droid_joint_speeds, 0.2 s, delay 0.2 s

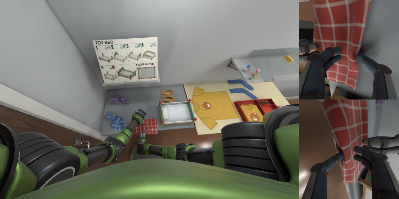R joints -75 -1 52 -19 -49 87, 297 49 15, 82 1 -58, 58 0 82, 23, tips 0 -20 146, 12 20 147, -12 20 147. L joints -28 5 58 -18 -42 -140, 407 51 24, -25 0 -97, 97 0 -25, 37, tips 0 28 145, 12 -26 146, -12 -27 147. Torso joints 836. Base. Camera 97 -4 1063, 47 -3 -88, -6 -100 0

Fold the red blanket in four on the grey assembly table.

[-0.02, 0.02, -0.07, -0.01, 0.04, 0.04, 0.94, 0.000, 0.017, 0.000, 0.000, -0.014, 0.000, 0.000, -0.014, 0.000, -0.03, -0.04, 0.04, -0.01, -0.02, 0.03, 0.71, 0.000, 0.000, 0.000, 0.000, 0.000, 0.000, 0.000, 0.000, 0.000, 0.000, 0.000, 0.000, 0.00]
